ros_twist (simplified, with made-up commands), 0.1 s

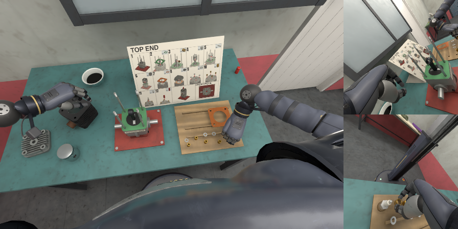R 262 -333 41, -1 -1 -100, -77 63 0, 5, tips 15 33 124, 15 62 125, 7 44 67, -10 41 59, -22 40 54. L 499 201 214, 21 -37 -91, -45 79 -42, 0, tips 15 -37 124, 16 -57 125, 6 -44 74, -10 -40 66, -21 -39 60. Base. Head -16 63. Camera 111 -17 732, 43 -12 -89, -27 -96 0

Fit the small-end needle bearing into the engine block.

right_twist: {linear: {x: 0.078, y: 0.031, z: 0.050}, angular: {x: -0.21, y: 0.17, z: -0.68}}
right_gripper: {position: 0.000}
right_thumb: {thumb_x: 0.000, thumb_y: 0.000, thumb_z: 0.000}
right_index: {index_x: 0.000, index_y: 0.000, index_z: 0.000}
right_middle: {middle_x: 0.000, middle_y: 0.000, middle_z: 0.000}
right_ring: {ring_x: 0.000, ring_y: 0.000, ring_z: 0.000}
right_little: {little_x: 0.000, little_y: 0.000, little_z: 0.000}
left_twist: {linear: {x: 0.000, y: 0.000, z: 0.000}, angular: {x: 0.00, y: 0.00, z: 0.00}}
left_gripper: {position: 0.000}
left_thumb: {thumb_x: 0.000, thumb_y: 0.000, thumb_z: 0.000}
left_index: {index_x: 0.000, index_y: 0.000, index_z: 0.000}
left_middle: {middle_x: 0.000, middle_y: 0.000, middle_z: 0.000}
left_ring: {ring_x: 0.000, ring_y: 0.000, ring_z: 0.000}
left_little: {little_x: 0.000, little_y: 0.000, little_z: 0.000}
cmd_vel: {linear: {x: 0.000, y: 0.000}, angular: {z: 0.00}}
head: {pan: 0.00, tilt: 0.00}
